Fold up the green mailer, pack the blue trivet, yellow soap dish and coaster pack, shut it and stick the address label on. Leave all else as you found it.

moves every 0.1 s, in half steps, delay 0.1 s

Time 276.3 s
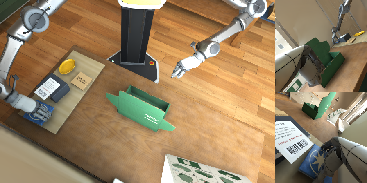C563 R392732334503600499592496460104t508487632i525610636m507609635r489610631e399652415 L567707380459587472571550550000t522453587i519449634m507453581r489457571e670656462

R500394500t500524505i499491502m499487500e470400505
R501394504t500524505
R503430505t500524505r500498501
R503472505t500524505m500487500
Rt500524505
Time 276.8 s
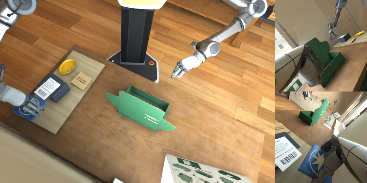C563 R391711334503600499592497460104t508487632i525610635m506609635r489610631e393633417 L567707380459587471571550550000t522453587i519449634m507453581r489457571e670656462

Rt500523505r500499500
Rt500523505
Rt500524505
R503492505t500524505r500498500
R505490505t500523505
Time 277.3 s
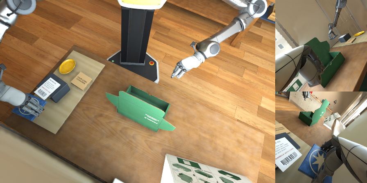C563 R391711334503600499592496460104t508487632i525610635m507609635r489610631e393633417 L567707380459587472571550550000t522453587i519449634m507453581r489457571e670656462

Rt500523505
Rt500523505
Rt500523505r500497501
Rt500523505i500492502
Rt500523505 B500501499
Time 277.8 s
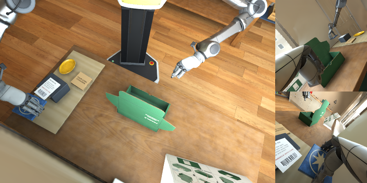C563 R392711334503600499592496460104t508487632i525610635m507609635r489610631e393633417 L567707380459587472571550550000t522453587i519449634m507453581r489457571e670656462

Rt500523505r500498500 B500507493
Rt500523505 B501518483
Rt500523505 B502531472
Rt500523505 B503542461
Rt500523505r500497501 B504551452
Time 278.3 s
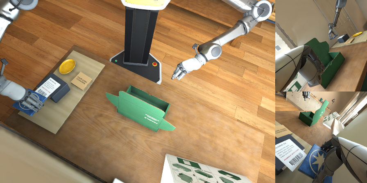C563 R390711341504600499589496455104t508487632i525610635m507609635r489610631e396632423 L568707377458587474574549546000t522453587i519449634m507453581r489457571e675656455

Rt500523505 B505558445
Rt500523505i499492502 B506564440
Rt500523505r500498501 B506566438
R504496501t500523505 B506566438
Rt500523505 B506563440
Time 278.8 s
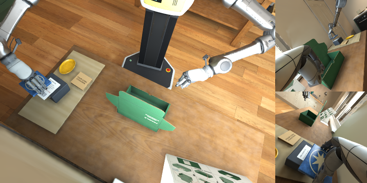C563 R391711368503600498578496437104t508487632i525610635m507609635r489610632e412633445 L572707365453587483582550529000t522453587i519449634m507453581r489457571e692656420

Rt500523505r500499500 B506559445
Rt500523505 B504551452
Rt500523505 B503542461
Rt500523505r500498500 B502531471
Rt500523505 B501519482
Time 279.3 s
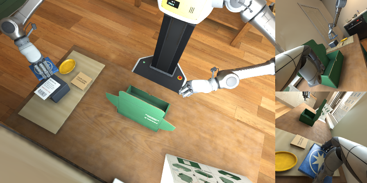C563 R396711389502600498565497424104t508487632i525610635m507609635r489610631e432633463 L574707354451587492586550514000t522453587i519449634m507453581r489457571e701656385

Rt499523505
Rt499523505r500497501
Rt499523505
Rt499523505
Rt499523505r500498500
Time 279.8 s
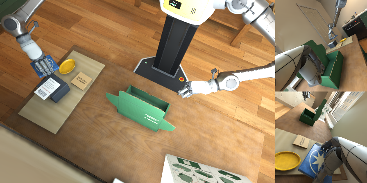C563 R396711392503600497564496423104t508487632i525610635m506609635r489610632e435633466 L573707354451587493586549512000t522453587i519449634m507453581r489457571e702656379

Rt499523505
Rt499523505
Rt499523505
Rt499523505r500497501
Rt499523505i500493502
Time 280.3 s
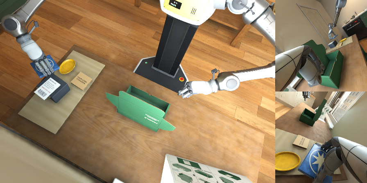C563 R396711392503600497564496423104t508487632i525610635m506609635r489610631e435633466 L574707353451587493586550512000t522453587i519449634m507453581r489457571e702656379

R506494501t499523505
R536498496500496500500t499523505r500498501
R580500491500488502500t499522505
R610498487501484502500t499522505
R618494487500482502500t499523505r500499500
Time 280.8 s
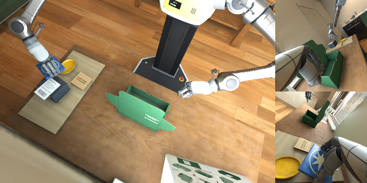C563 R410712390502600498569498428104t508487632i525610636m507609635r489610632e434625470 L573707353451587493586550512000t522453587i519449634m507453581r489457571e702656379

R618494487500482500500t499523505
R616496487500482500500t499523505
R615496484500482500500t499522505r500498501e506474483
R617494485500482498500t499522504m500486500
R617494485502482499500t499522504
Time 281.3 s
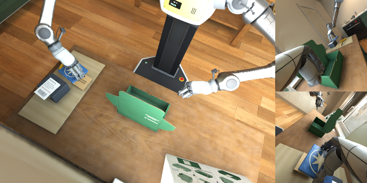C563 R440712386501600499580499440104t508487632i525611635m507609635r489610632e435616469 L574707353451587493586550512000t522453587i519449634m507453581r489457571e702656379

R614494486502482500500t499522504r500499500
R615496484500484500500t499522504
R611496482500486500500t499522504
R609498473500488500500t499522504r500498500
R606500462499492498500t499522504
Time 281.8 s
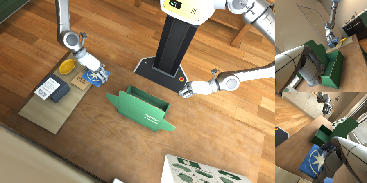C563 R470712380499600500587501451104t508487632i525611635m507609635r489611632e438613460 L574707353451587493586550512000t522453587i519449634m507453581r489457571e702656379

R604500453t499522504
R600500450499498498500t499522504
R601500448499498498500t499522504r500497501e539506425
R601502448t499522504i499493501e543508426
R601502448497498497500t499522504e546512427
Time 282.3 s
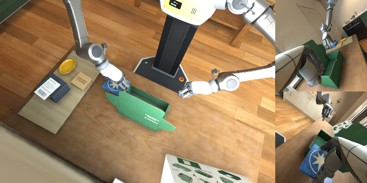C563 R497713367501600500588499453104t508487632i525610635m507609635r489610632e447614441 L574707353451587493586550512000t522453587i519449634m507453581r489457571e702656379

R599502448t499522504r500498500e550516428
R599502448t499522505i499493502
R599500450496498499500t499522504
R592506452497498497500t499522505
R583516456t499522505
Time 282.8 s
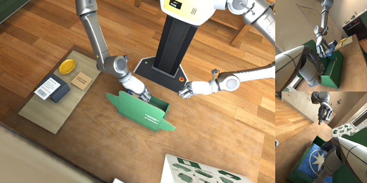C563 R523715352503600499589497455104t508487632i525610635m507609635r489610632e462617423 L574707353451587493586550512000t522453587i519449634m507453581r489457571e702656379

R555548468t499522505
R525580481t499522505
R501596494t499522505
R494594499t498522505m500486501r501497501
R494576501t498522505
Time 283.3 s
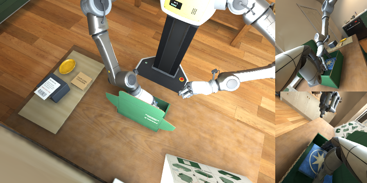C563 R531736347504600499589496455104t508487632i525610635m507609635r489610632e469636416 L574707353451587493586550512000t522453587i519449634m507453581r489457571e702656379

R498550501t498522505
R499524504t498522504r500498500
R497506503t498522504r500499500
R497500503t498522505
Rt498522504m500486500r500498501
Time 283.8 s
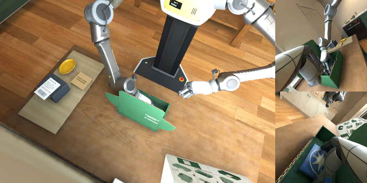C563 R531743347503600499589496455104t508487632i525610635m507609636r489610632e471642416 L574707353451587493586550512000t522453587i519449634m507453581r489457571e702656379

R499500504t498520504i500494501m500487500
Rt499509502i500497500m500494500r500499500
Rt500500499i500501500m500501500r500500499
Rr500501500
Rt500499499i500501500m500501500r500501500
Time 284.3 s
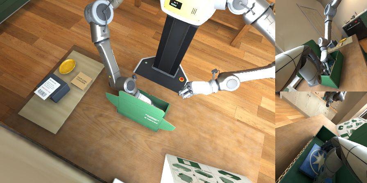C563 R531743347503600499589496455104t508486631i525612635m507611636r489611631e471643417 L574707353451587493586550512000t522453587i519449634m507453581r489457571e702656379

R500498502r500502500
Rt500498499i500501500m500502500r500502499
Rt499495497i500511495m500507497r500507497
Ri500509494m500507496r500507497
Rt500499499i500506496m500506497
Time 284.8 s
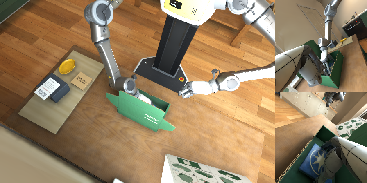C563 R531743347504600498589496455104t508482629i525617633m507615634r489616630e471643417 L574707353451587493586550512000t522453587i519449634m507453581r489457571e702656379

R500496502t500502501i500500499
R500464502i500499501
R500418502
R498388501
R497384503i500501500m500501499r500501499
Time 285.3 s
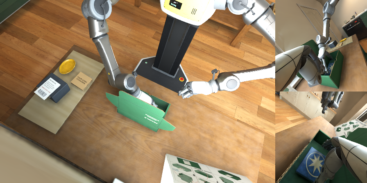C563 R531733346503600498589496455104t508483629i525619631m507619632r489619628e469636417 L574707353451587493586550512000t522453587i519449634m507453581r489457571e702656379

R476406515t500499500r500502499
R449438531r500501499
R423466545502500500500t500498498i500502498m500502498r500502498
R407482554t500501500i500499500m500500501r500499500
R400492558502502500500t500498498i500502498m500503498r500503498
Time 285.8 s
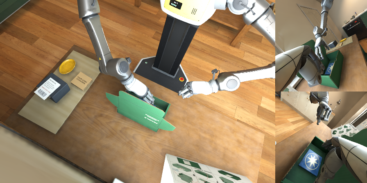C563 R519715353503600498589497455104t508482628i525621630m507621630r489621627e461617424 L574707353451587493586550512000t522453587i519449634m507453581r489457571e702656379

R399494560t500499499i500501499m500501499r500501499
R399494560501502502500t499495498i500505497m500505497r500505497
R399494560503502503500t500499500i500501500m500501500r500501500
R399496560t499496499i500504498m500504498r500504498
R400494558t500498499i500501499m500501499r500501499
